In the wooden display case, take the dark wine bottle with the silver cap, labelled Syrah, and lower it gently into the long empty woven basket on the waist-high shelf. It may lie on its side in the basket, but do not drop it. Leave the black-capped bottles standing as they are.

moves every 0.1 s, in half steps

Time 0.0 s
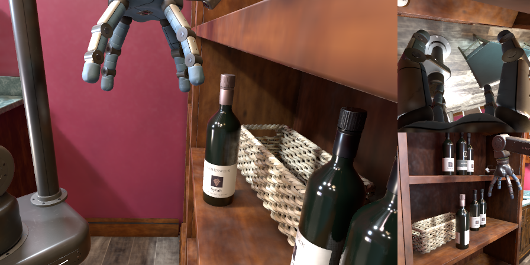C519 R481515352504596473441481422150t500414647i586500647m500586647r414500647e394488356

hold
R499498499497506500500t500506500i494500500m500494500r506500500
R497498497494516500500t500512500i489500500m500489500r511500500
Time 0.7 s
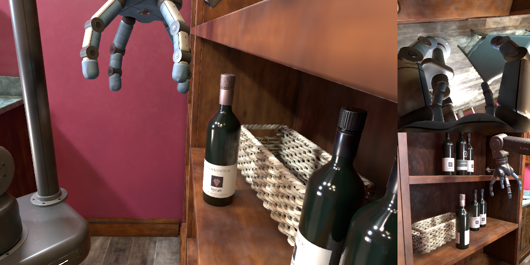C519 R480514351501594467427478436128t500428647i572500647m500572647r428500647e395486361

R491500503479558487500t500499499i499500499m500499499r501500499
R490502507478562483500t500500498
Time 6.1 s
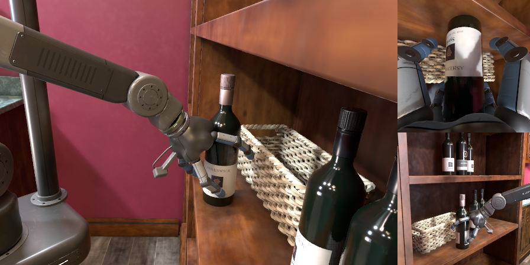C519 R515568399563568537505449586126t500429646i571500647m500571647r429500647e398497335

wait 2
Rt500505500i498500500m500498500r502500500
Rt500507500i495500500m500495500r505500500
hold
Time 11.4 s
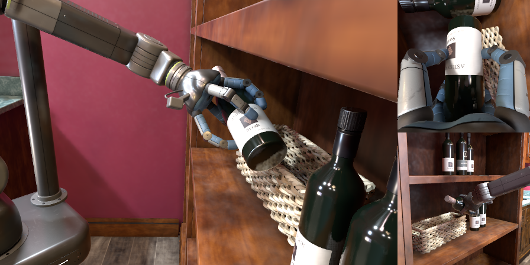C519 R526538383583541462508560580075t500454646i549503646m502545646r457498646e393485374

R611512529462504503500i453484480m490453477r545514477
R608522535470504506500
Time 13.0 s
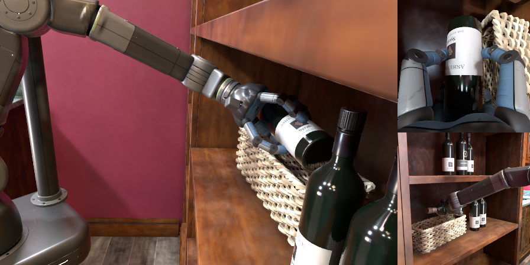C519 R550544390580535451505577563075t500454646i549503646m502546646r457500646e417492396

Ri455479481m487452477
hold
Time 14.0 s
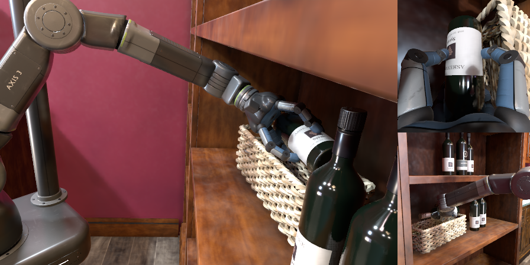C519 R559551393571541443497583556075t500454646i549503646m502546646r457500646e430500403

R516526499479504542500
R503524497481502543500
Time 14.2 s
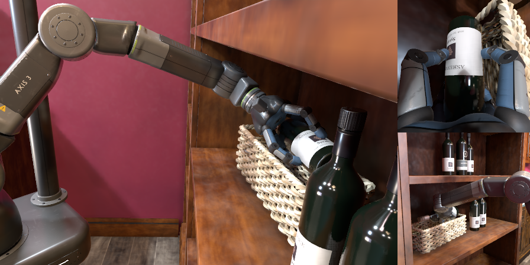C519 R561554393566545439489585551075t500454646i549503646m502546646r457500646e435504404

R499524499482500545500
R494524500485498545500i456476481m485452476
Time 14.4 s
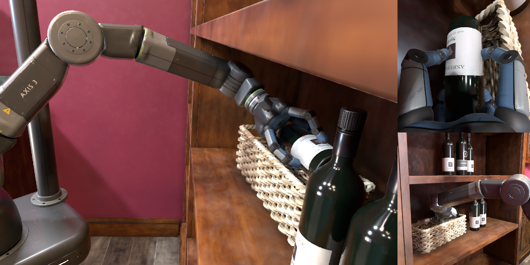C519 R561556393559549436478586546075t500455646i549503646m502546646r456500646e438506405

R497526500485496545500
R496526501488496545500
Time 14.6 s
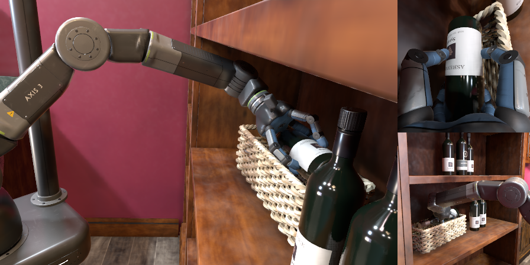C519 R560559392553553434467585542075t500455646i549503646m502546646r456500646e442509405

R499528501488496545500
R499528501491496542500
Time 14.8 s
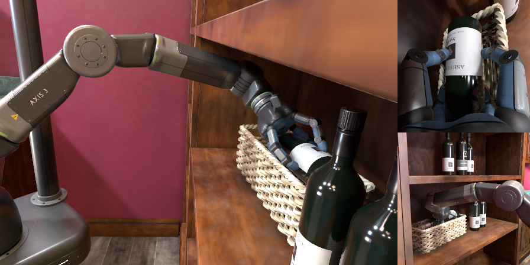C519 R560561392547557433456581538075t500454646i548502646m502546646r456500646e445512405

R499530501492496541500
R500528500495498538500m485452476r546520475
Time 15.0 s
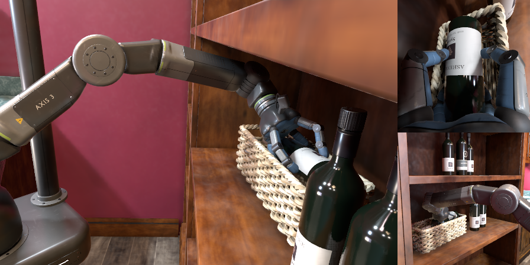C519 R560564392541560431446576535075t500454646i548502646m502546646r456500646e449516405

R500526500496498534500
R501524499496500531500
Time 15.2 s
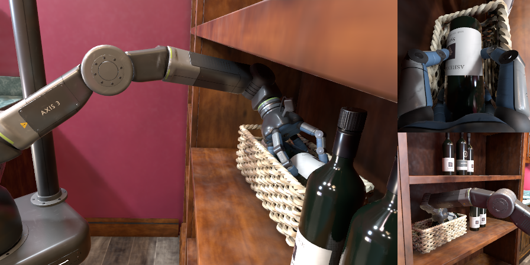C519 R560567392534563430438571534075t500455646i548502646m501546646r456500646e452521405

R501522501498500527500
R503522500499500525500
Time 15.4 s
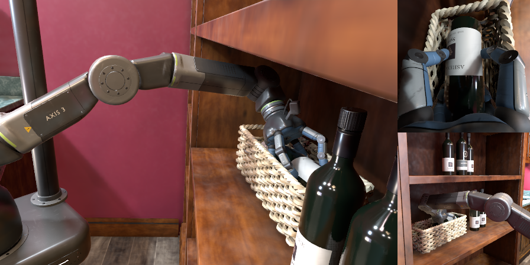C519 R560569392529565430432566533075t500455646i548502646m501546646r456500646e456526405

R501520501499500523500
R501522501498500518500
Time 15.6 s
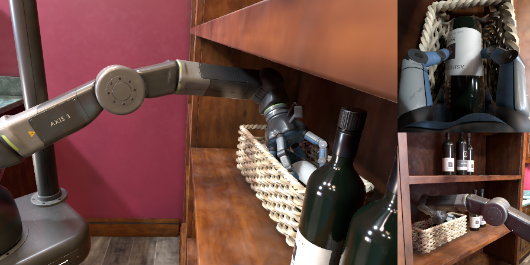C519 R560571392525566429428561533075t500455646i548502646m501546646r456500646e459531405

R501522501500500514500i457476481m484452475r547520474
R500522500
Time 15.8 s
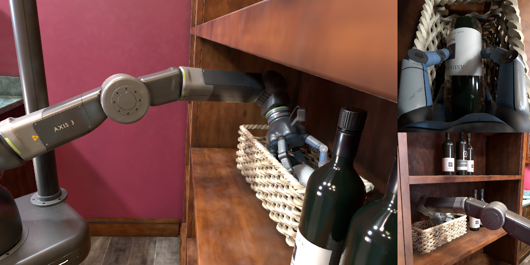C519 R560574392522567429425558532075t500455646i548502646m501546646r456500646e461535405

R499518501
R499514501
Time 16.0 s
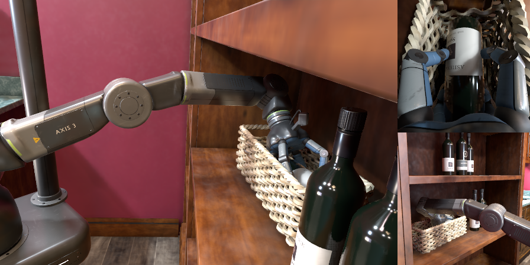C519 R560576392521567429425557532075t500455646i548502646m501546646r456500646e461537405

R500514503
R499512501
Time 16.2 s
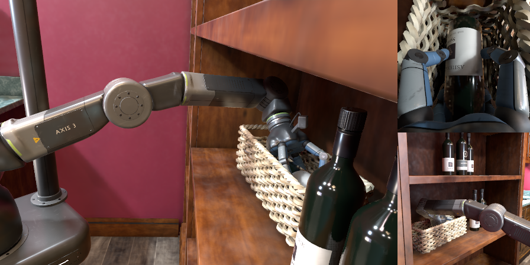C519 R560577392521567429424557532075t500455646i548502646m501546646r456500646e461537405

R499510501
R499504501
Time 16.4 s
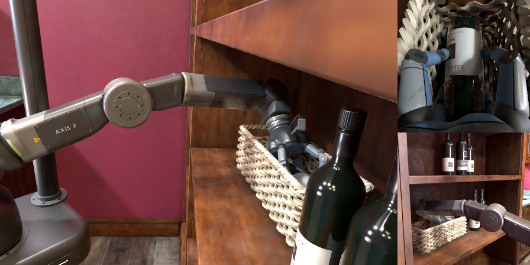C519 R560578392521567429425557532075t500455645i548502646m501546646r456500646e461536405

hold
hold
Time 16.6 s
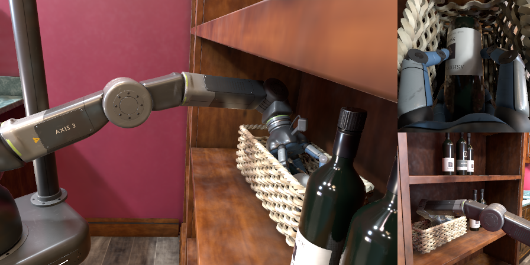C519 R560578392521568430425557533075t500455646i548502646m501546646r456500646e461536405

hold
R500506503496500501500t500524493i464482487m488458482r540515481
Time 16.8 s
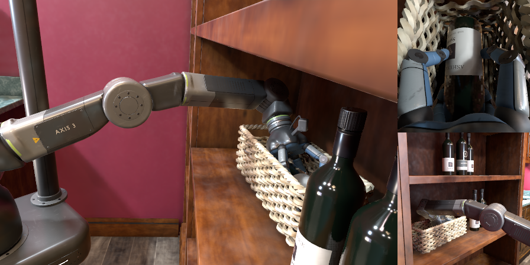C519 R560578392520568430424557533075t500455646i548502646m501546646r456500646e461536405

R500504503t500508498i488496498m497486497r514503497
R500500503t500499500i501500500m500501500r499500500
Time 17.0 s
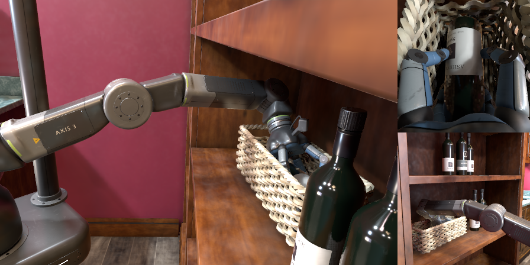C519 R560578392520568430424556533076t500454646i548502646m501546646r456500646e462537405

R497498503t500499500m500501500
R497494503t500498500i503499500m500501500r499501500
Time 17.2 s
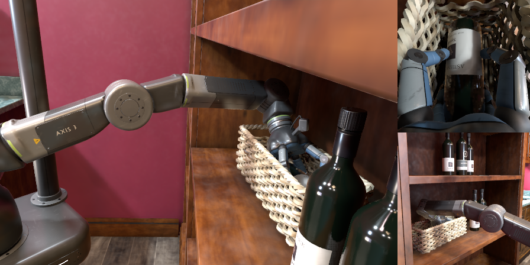C519 R560578392520568429424556533079t500453646i549503646m502549646r453499647e462537405

R497494503t500497500i503499500m499501500r499501500
R499490501t500494500i506499500m499504500r495501500
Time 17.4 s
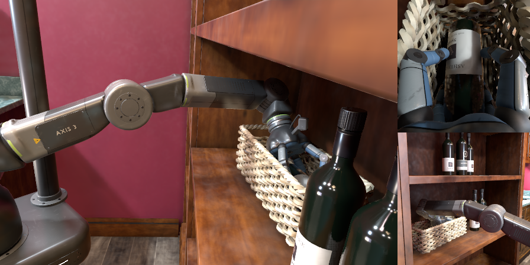C519 R560578392520567429424557532082t500452645i550502646m502550647r452499647e462537405

R500486503t500489501i511499501m498510500r487502500
R499472501500498497500t500486501i514499501m498517500r481502499
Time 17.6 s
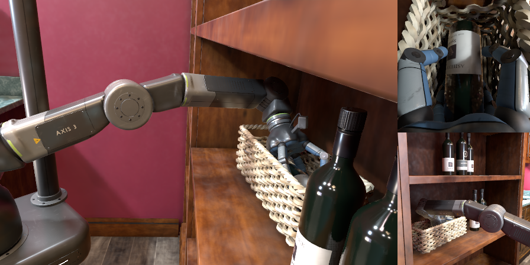C519 R560577392520567429424557532090t500447646i555502646m501554647r447500647e462537405

R499460501t500489501i510499501m499513500r483501499
R496444498500498489500i505499500m500506500r491500499
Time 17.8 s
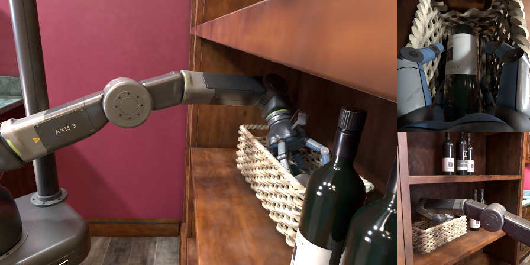C519 R560574392521567429425557532110t500439647i563501647m500564647r435501647e461536405

R496436498499498482500r499499500
R493434498499498470500t500499500m500499500r501498500e446410504
